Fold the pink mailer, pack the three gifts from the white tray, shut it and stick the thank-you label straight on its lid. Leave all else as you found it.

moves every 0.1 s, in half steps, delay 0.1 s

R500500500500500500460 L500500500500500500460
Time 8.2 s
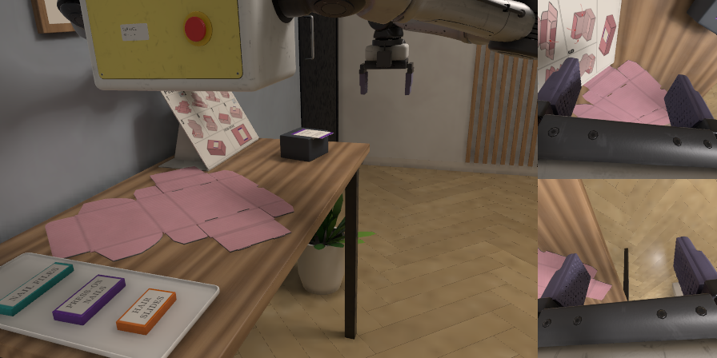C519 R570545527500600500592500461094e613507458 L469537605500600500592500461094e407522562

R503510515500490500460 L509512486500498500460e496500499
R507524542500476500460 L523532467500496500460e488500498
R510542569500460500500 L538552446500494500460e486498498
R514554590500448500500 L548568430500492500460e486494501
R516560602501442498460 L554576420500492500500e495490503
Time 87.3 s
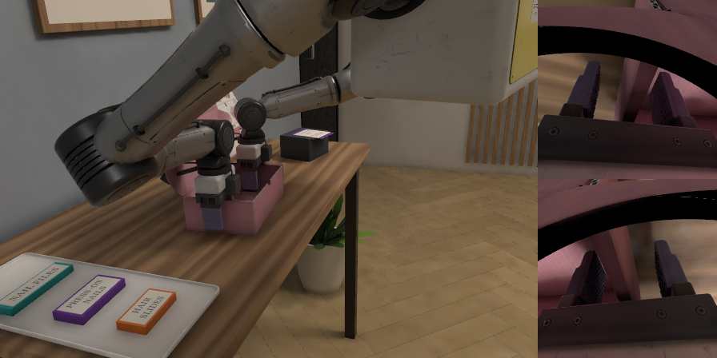C519 R486598522500600500528500596056e565533531 L469597467500600500529500596056e446537390

R500472500 L500472500
R500442500 L498442499500502500523
R499412504499498502500 L495418496502508501500
R498402509496490505500 L493416486500518500500
R500410521492470516500e530456533 L490440465500544500500e466456472
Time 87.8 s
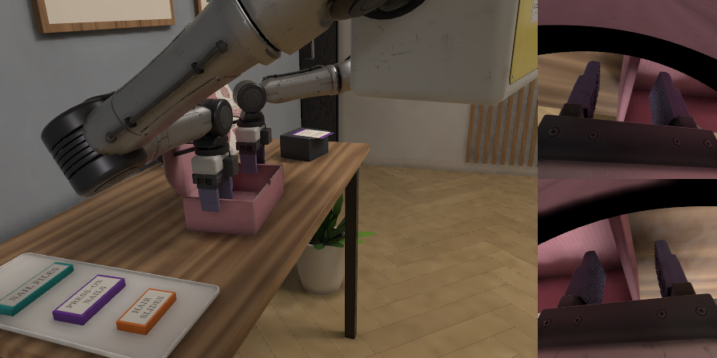C519 R486584523499600500527501596056e567529534 L469584466500600501533499594056e443533389

R501428533485448527500e547460534 L484472445500570500500
R504440542482434534500 L483490431497584500500
R504444545479428537500 L483494431497588500500
R504442548478426539500 L480494431500590500500
R504442548478426539484 L480494431500590500500
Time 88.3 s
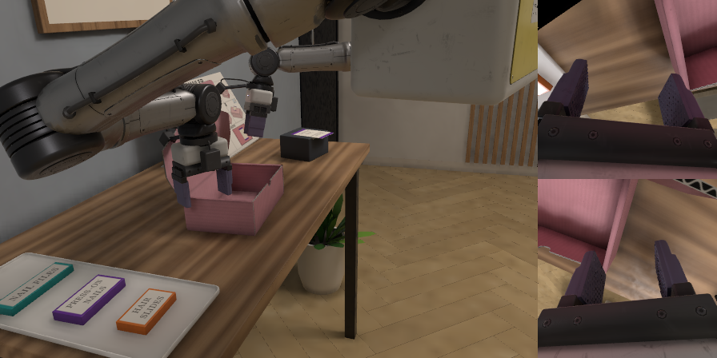C519 R487566532477595478473515595056e578520542 L465577451500600500584500554079e435523377

R500446547478426539500 L478494430500590500500
R490450546479428540500 L478494432498586499500e485458437
R467460545482432537500 L472496443498572499500
R448472543484438531500 L463498454500556500500
R444482539487446528500 L446502462500542500500
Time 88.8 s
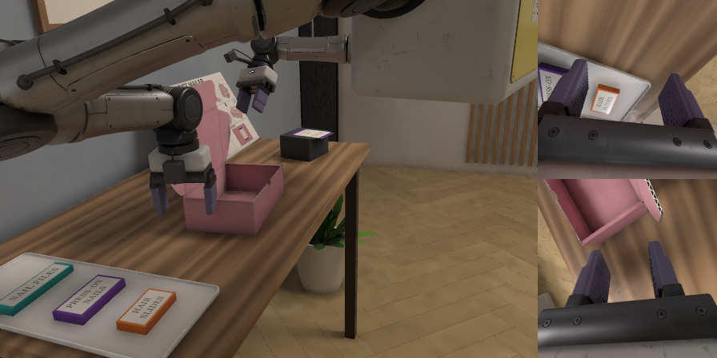C519 R484553545472578444418511556041e576517543 L459576434500600500598500483079e431513360

R450486531488456524500 L421508470500524500500
R465492523492468516500 L405514470
R481496510496482507500 L404520456
L411524435500500500500
L422528419e511478434
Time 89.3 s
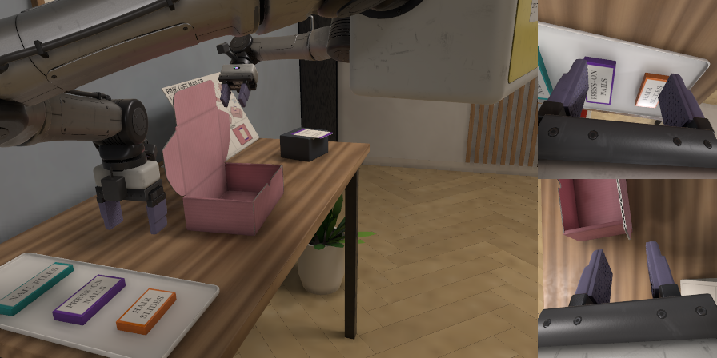C519 R474550551479569430404500528040e550511535 L437579424501600500595500468079e431508348

L433526418
L446520434
L464514456
R502500501 L484508479
hold
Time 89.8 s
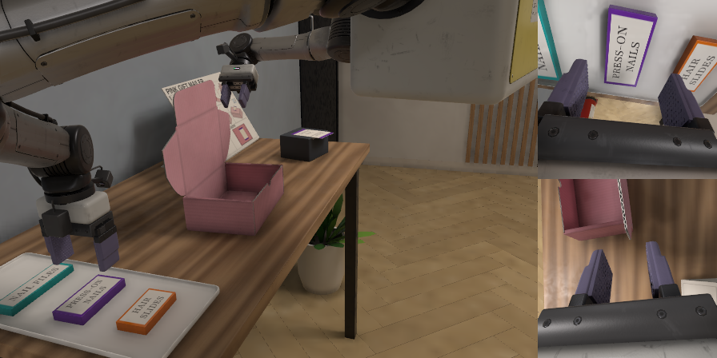C519 R474550551480569431404500529040e550511535 L422584407501600500595500468079e434504334

hold
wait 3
R500498500 L500498503
hold
hold
hold
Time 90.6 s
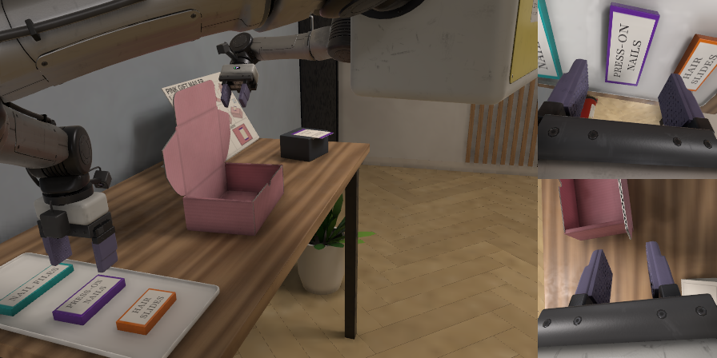C519 R474550551480569431404500529040e550511535 L422584407500600500595500468079e434504334

L502522504
L504544508
L506560515
L506564515500498500500
L502554510
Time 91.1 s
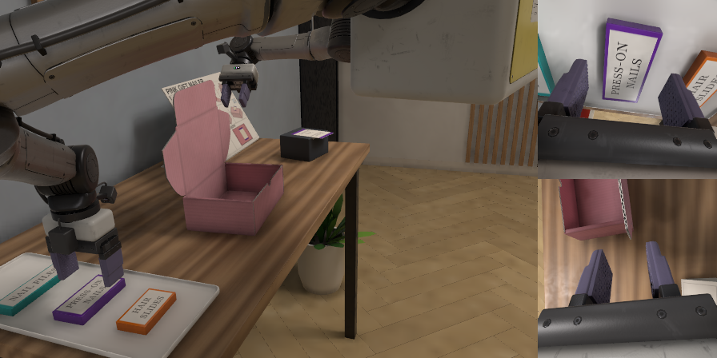C519 R474550551480569431404500529040e550511535 L423594409501600500595500468079e434508337

L500538503499498502467
L498522499
L500514500502500501500
hold
hold
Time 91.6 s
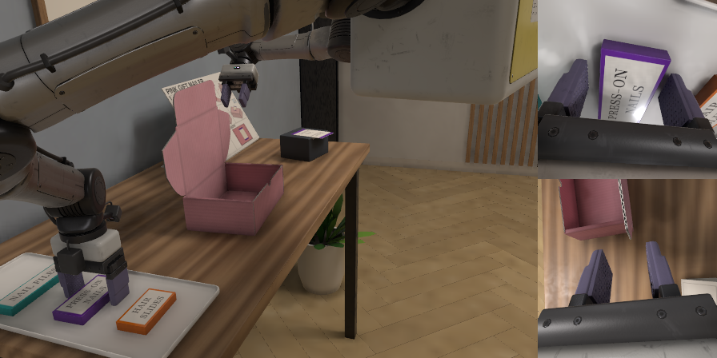C519 R474550551480569431404500529040e550511535 L423602410500600500595500469075e434513341

hold
hold
hold
hold
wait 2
L500468500500500500490
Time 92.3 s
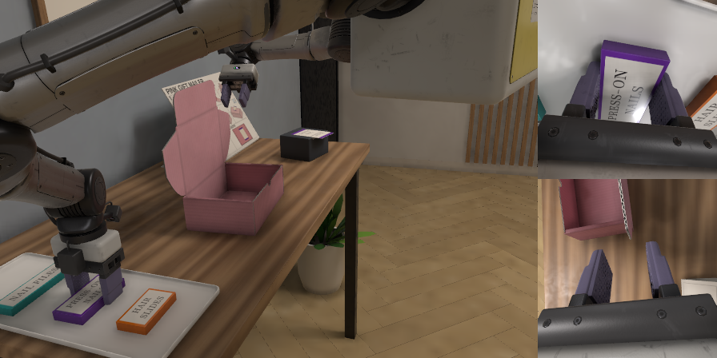C519 R474550551480569431404500529040e550511535 L423602410500600501595500469053e434513341

L503436503
L514416517e491462492
L534420537
L557432563
L575448579
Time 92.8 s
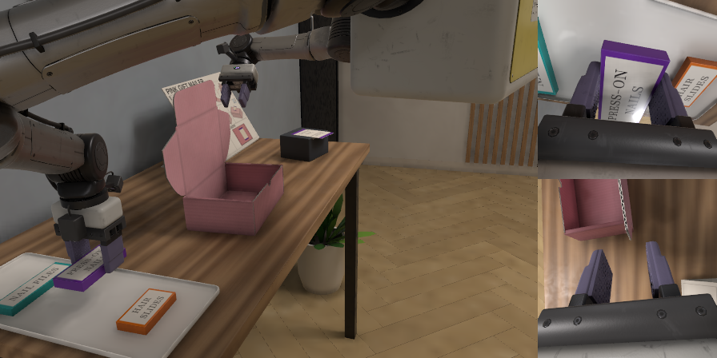C519 R474550551480569431404500529040e550510535 L427586414499600501595501469053e433507339

L592462574
L603470558e490510559
L609478544
L603484545498498499500
L581494571
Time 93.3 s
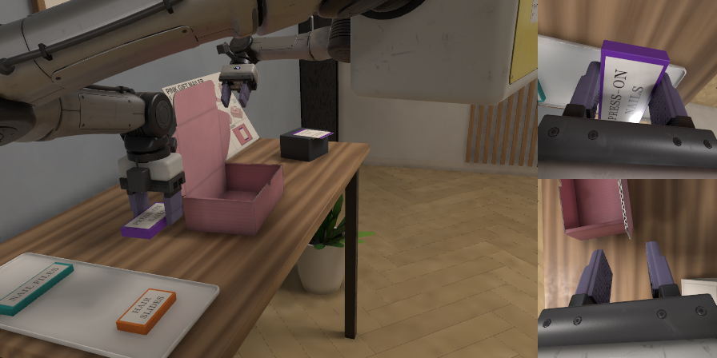C519 R474550551480569431404501529040e550511535 L451576430499600501595501469053e430509354

L559498601
L543498620
L538498623e519514623
L536500622e528508622
L536500622e536508619
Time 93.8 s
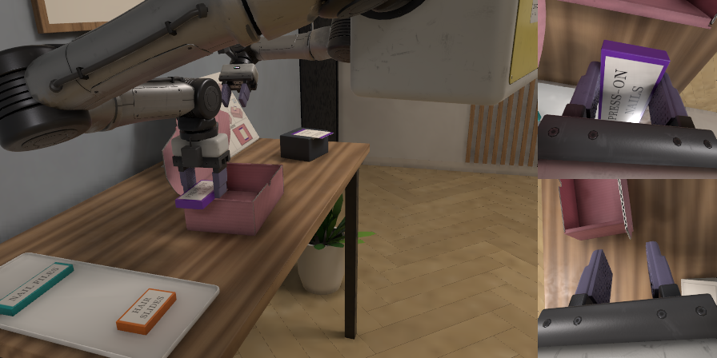C519 R474550551480569431404500529040e550511535 L467575456500600499595500470053e433515383

L538498623503498500500e544508615
L536500622e552506612
L532514608e557508597
L526534590
L515572554
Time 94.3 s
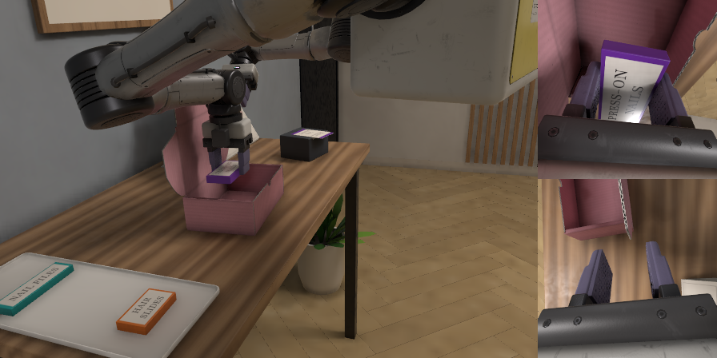C519 R474550551480569431404500529040e550510535 L476575485501600500596499471053e445517412

L506602521
L500600500
L498578496
L496552499
L497532500
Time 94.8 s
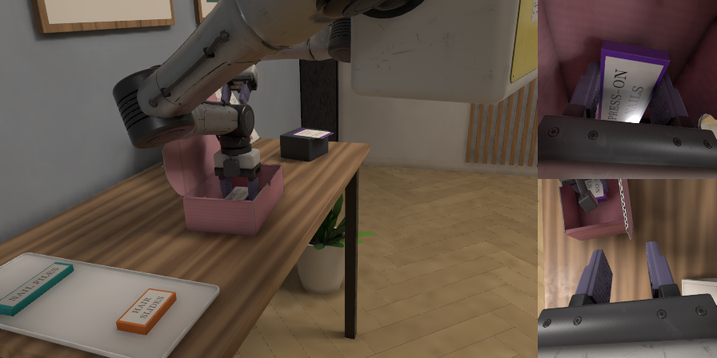C519 R474550551480569431404500529040e550510535 L479597494500600500596500471053e456528419

L498516499
L501510498
hold
hold
hold
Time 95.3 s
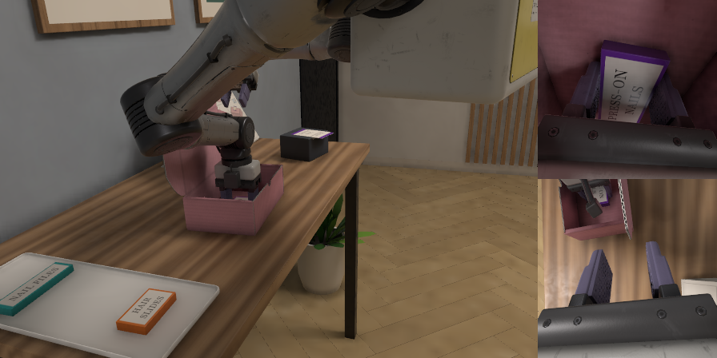C519 R474550551480569431404500529040e550510535 L479602494500600500596500471053e458530419

L498500499500500500514
hold
hold
hold
hold
hold
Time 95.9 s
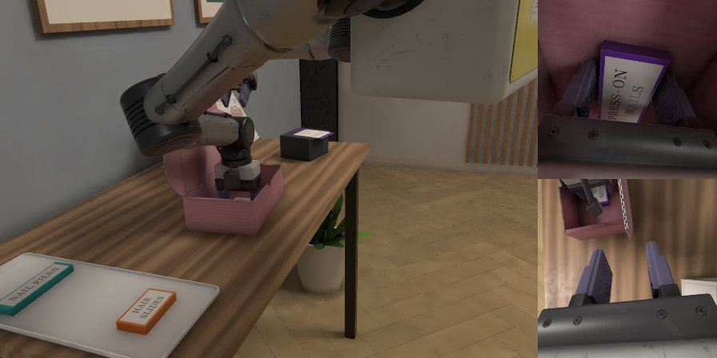C519 R474550551480569431404500529040e550510535 L478602494500600501596500471067e458530419

L500484500
L500456500e480474502
L499424502
L496400499
L491404477500500500497
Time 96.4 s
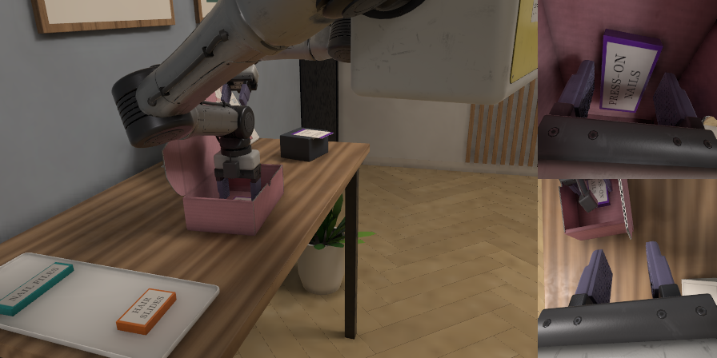C519 R475550551480569431404500529040e550511535 L479596494500600501596500471067e454525419

L482434443
L474466410497500500500
L468484392e444486408
L466492385e445486397
L466496382498502499500e453488391
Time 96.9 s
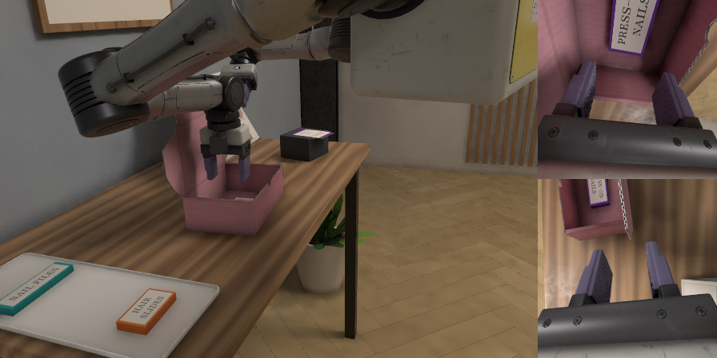C519 R474550551480569431404500529040e550511535 L474578478500600500596501471064e441518404

L464496381e461488384
L464496381e468484382
L464496381e475480380
L464496384500502500500
L449500399
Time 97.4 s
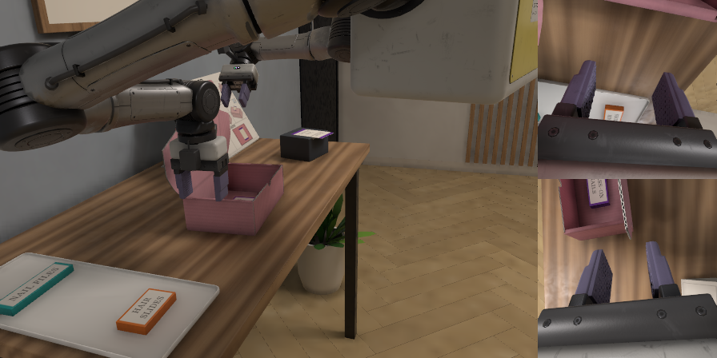C519 R474550551480569431404500529040e550510535 L464576448500600500595500470064e431514374

L425506424498502499500
L405510449
L389512464500502500500
L384514470
L384516470
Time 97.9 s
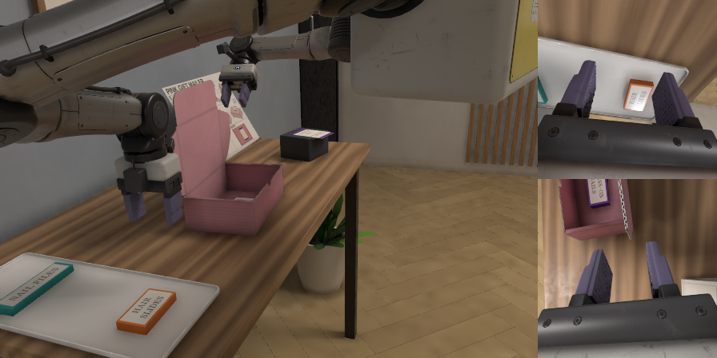C519 R474550551480569431404500529040e550510535 L443577429500600500595500468064e430508351

L385516472e499486486
L383516472e498488493
L383516472e497496503
L383516472e498500509
L397514476
